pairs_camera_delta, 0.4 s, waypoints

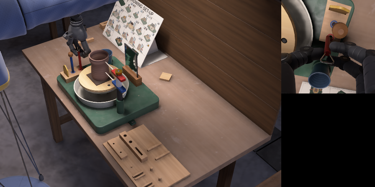R -305 -197 2030, 0 76 64, -70 -46 55, 2, tips 0 -15 158, 15 11 160, -15 7 158. Base. Camera 2106, 0 -76 -65

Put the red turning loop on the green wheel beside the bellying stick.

position x=-5 y=+0 z=+9 rotation rx=+0.4 ry=+0.3 rz=+0.2 grip=-2 thumb thumb_x=+0 thumb_y=+2 thumb_z=-1 index index_x=+0 index_y=-5 index_z=-3 middle middle_x=+0 middle_y=+0 middle_z=+0 | base forward=+0 left=+0 turn_left=+0.0
